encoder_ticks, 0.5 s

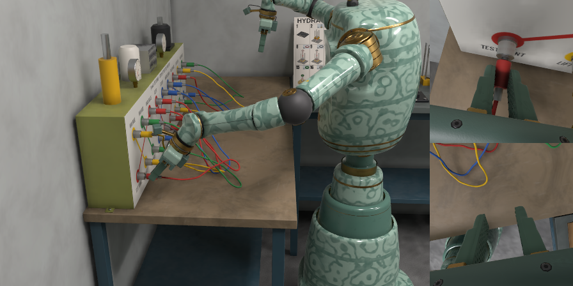R joints 99 78 -72 132 138 -122 96, 365 -329 1115, 18 0 -98, 0 -100 0, 34. L joints 71 54 -82 74 68 -44 44, 653 404 901, 65 0 -76, -1 -100 0, 16. Torso joints 347. Base. Camera 284 1772 1586, 12 -91 -39, -99 -12 -3
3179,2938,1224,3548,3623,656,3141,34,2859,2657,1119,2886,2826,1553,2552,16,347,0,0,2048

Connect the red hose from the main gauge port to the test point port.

3177,2929,1222,3538,3620,655,3139,34,2869,2610,1122,2802,2862,1565,2494,0,347,0,0,2048
